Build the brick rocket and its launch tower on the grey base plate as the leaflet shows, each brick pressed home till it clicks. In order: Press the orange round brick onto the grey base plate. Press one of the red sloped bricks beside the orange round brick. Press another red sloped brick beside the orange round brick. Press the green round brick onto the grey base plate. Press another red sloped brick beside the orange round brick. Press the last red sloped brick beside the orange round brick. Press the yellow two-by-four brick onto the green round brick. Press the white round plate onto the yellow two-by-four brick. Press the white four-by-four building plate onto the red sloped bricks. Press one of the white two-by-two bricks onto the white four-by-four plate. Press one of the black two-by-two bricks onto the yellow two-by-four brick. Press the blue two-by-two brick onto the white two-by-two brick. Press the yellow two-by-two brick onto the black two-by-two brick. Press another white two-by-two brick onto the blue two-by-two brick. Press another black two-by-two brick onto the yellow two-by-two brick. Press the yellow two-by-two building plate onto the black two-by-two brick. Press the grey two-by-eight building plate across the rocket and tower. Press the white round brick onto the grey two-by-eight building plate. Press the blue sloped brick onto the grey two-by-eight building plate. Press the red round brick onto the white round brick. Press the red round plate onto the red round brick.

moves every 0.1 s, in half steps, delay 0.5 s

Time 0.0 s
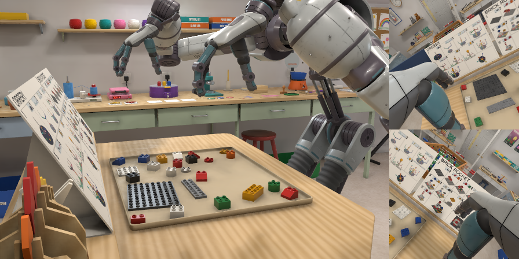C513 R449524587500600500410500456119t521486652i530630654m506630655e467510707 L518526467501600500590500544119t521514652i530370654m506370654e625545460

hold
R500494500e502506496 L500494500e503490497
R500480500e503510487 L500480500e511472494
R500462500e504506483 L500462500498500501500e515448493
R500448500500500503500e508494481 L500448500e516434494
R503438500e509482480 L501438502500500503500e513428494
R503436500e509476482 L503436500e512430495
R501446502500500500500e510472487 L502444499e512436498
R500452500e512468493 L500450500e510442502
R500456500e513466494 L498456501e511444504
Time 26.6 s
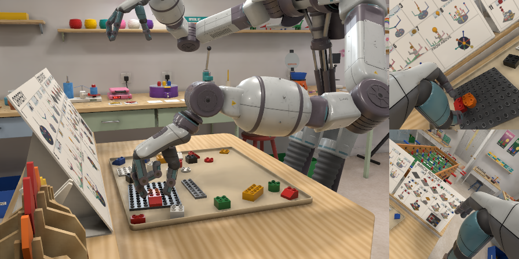C513 R437493619500600500410500456119t521486652i530630654m506630655e491492728 L477587460500600500596500529022t522471653i523412655m509444579e611542491

L498506463497470500500m500500502
L499502477497482500500
hold
hold
hold
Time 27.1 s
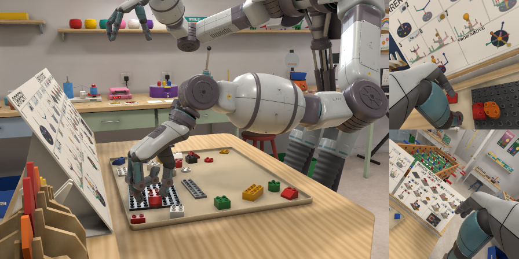C513 R437493619500600500410500456119t521486652i530630654m506630655e491492728 L476586446500600501579499562023t521472653i522412655m509445591e604543495

hold
L500506500
L500512500
L500514500
L500514500
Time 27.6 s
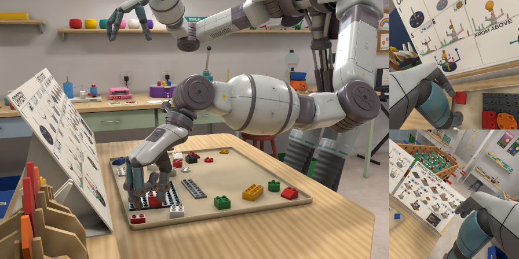C513 R437493619500600500410500456119t521486652i530630654m506630655e491492728 L476586443500600500572500570023t521472653i522412655m509446592e602543496

L500510500
L501510502
L503504503
L505502506
L510502512
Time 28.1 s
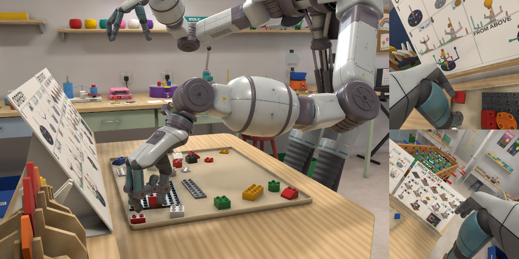C513 R437493619500600500410500456119t521486652i530630654m506630655e491492728 L476588443500600500572500570023t521472653i522412655m509446592e602544496

L512502518
L516502523
L516502526
L515502524502500499500
L512502521i499500500
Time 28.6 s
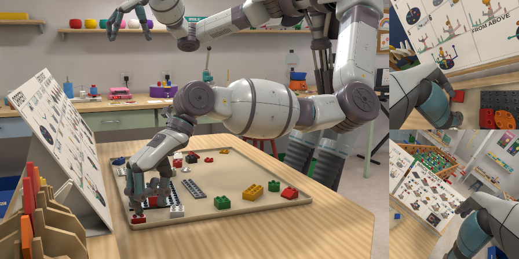C513 R437493619500600500410500456119t521486652i530630654m506630655e491492728 L476590443500600500572500570023t521472653i522411655m509446592e603545497

L510500515
L508500509
L504498505
L501496502
L501488502e502494493
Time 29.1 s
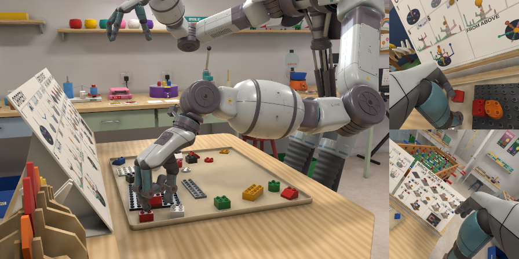C513 R437493619500600500410500456119t521486652i530630654m506630655e491492728 L480590449500600500572500570023t521472653i522411655m509446592e608547498

L499484498500502500500e503490487
L492486494500518500500
L484494487500536500500
L479496484500548500500
L476498481501552502500
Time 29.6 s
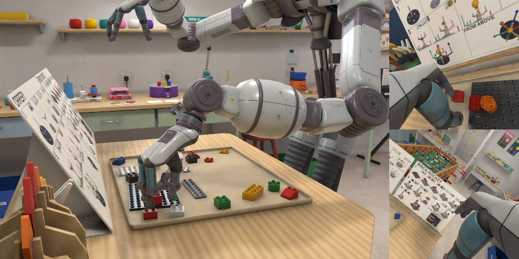C513 R437493619500600500410500456119t521486652i530630654m506630655e491492728 L481589451501600500572500570024t521472653i522411655m509446592e609548498

L478500482501552502500
L479498484501548502500
L485498489501530502500
hold
hold
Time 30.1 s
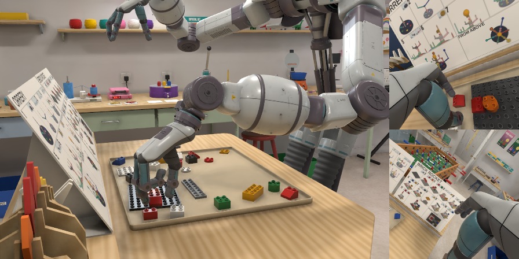C513 R437493619500600500410500456119t521486652i530630654m506630655e491492728 L478587449501600499587499550024t521472653i522411655m509446592e608541491

hold
hold
L502510499500494500500
L503520500500490500500
L503526503500492500500
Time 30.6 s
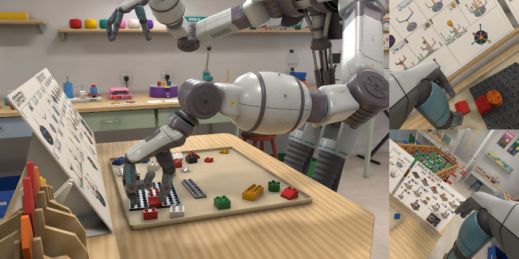C513 R437494619500600500410500456119t521486652i530630654m506630655e491492728 L474587446500600500597500525024t521472653i522411655m509446592e606537487

L500522500
L500520500
L500518500
hold
hold
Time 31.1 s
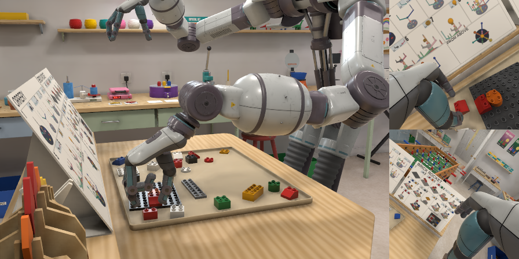C513 R437494619500600500410500456119t521486652i530630654m506630655e491492728 L475589446500600500596500529024t521472653i522411655m509446592e606538489

hold
Lt500498500i501504500
Lt500496500i501505500
Li501505500
Lt500497500i500505500
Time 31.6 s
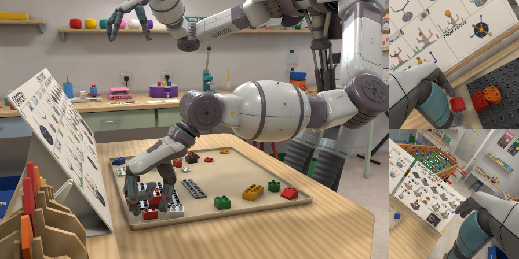C513 R437493619500600500410500456119t521486652i530630654m506630655e491492728 L475593446500600500595500530024t521472653i522411655m509446592e606539490

Lt500497500i500505500
Li500505500
Li501504499
Lt501489497i502512496m500500497
Lt501479494i503520493m500501496
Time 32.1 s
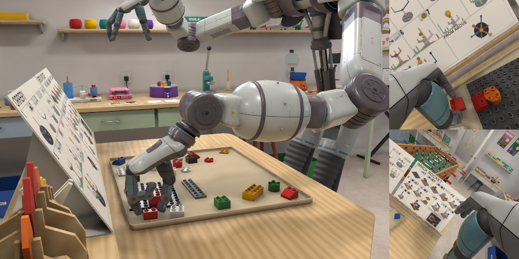C513 R437493619500600500410500456119t521486652i530630654m506630655e491492728 L475593446500600500595500530017t522468653i523417655m509446592e606539490

Lt502476493i503522493m500500496
Lm500500496
Lm500500496
Lm500500496
Lm500500496
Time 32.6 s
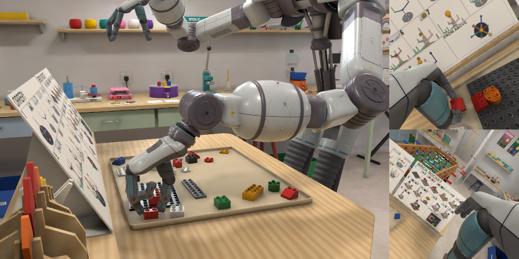C513 R437493619500600500410500456119t521486652i530630654m506630655e491492728 L475593446500600500595500530013t522467653i523421654m509446590e606539490

hold
Lm500500496
L500488500
L500476503
L499462511m500499498
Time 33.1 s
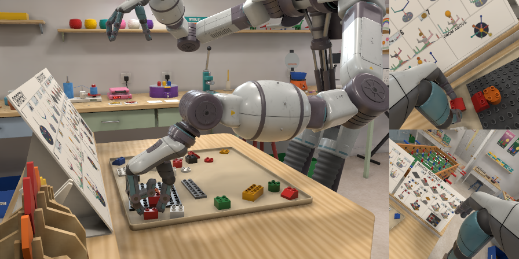C513 R437493619500600500410500456119t521486652i530630654m506630655e491492728 L475593446500600500595500530013t521467653i523421654m509445584e606539490

L500458526
L498454545500502500500
L496460565
L494474578502504499500
L493488583
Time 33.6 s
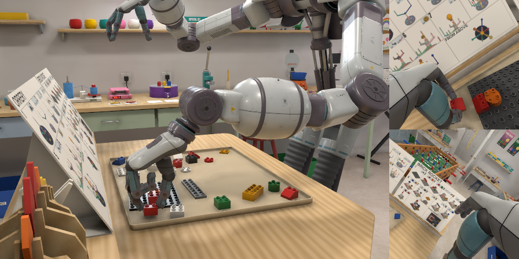C513 R437493619500600500410500456119t521486652i530630654m506630655e491492728 L475589447500600500595500530013t521467653i523421654m509445579e606538489

L494496578
L493502570500502500500
L494510556
L497514544
L498518525502502499500
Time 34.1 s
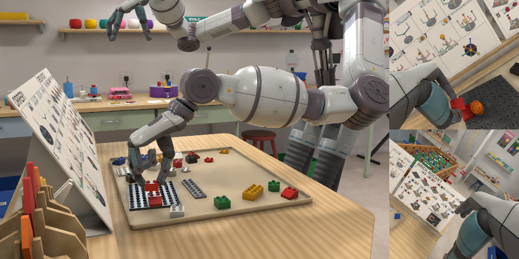C513 R437493619500600500410500456119t521486652i530630654m506630655e491492728 L474581463500600500596500528014t521467653i523421654m509444578e608541491

L499518511t504476493
L500514503
hold
hold
hold
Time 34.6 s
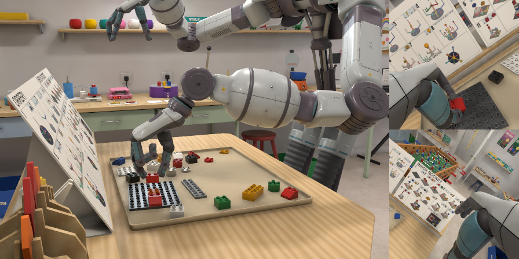C513 R437493619500600500410500456119t521486652i530630654m506630655e491492728 L473583477501600500596499527014t521467653i523421654m509444578e608545495

L500504500500502500500
L502510499500504500500
L500518497500504500500
L500522497
L500520497
L500514500
